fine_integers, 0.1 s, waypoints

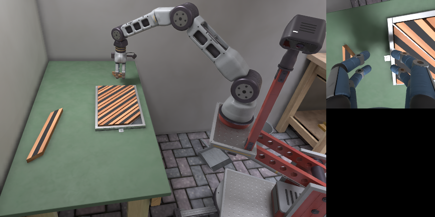R 985 -120 79, 1 -3 -100, -38 92 -3, 44, tips 19 -30 146, 18 30 147, -18 30 147, -18 -30 147. Base. Camera 456 1019 767, 17 -79 -59, -95 -29 11
98550,-12041,7882,-6065,30766,-447,4384,1854,-2973,14605,1842,3010,14689,-1842,3026,14682,-1842,-3012,14688,0,0,0

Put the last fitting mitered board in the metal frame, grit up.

102638,-18215,7573,-3396,31260,-170,4352,1854,-2983,14572,1842,3003,14696,-1842,3036,14623,-1842,-3006,14695,33,22,1
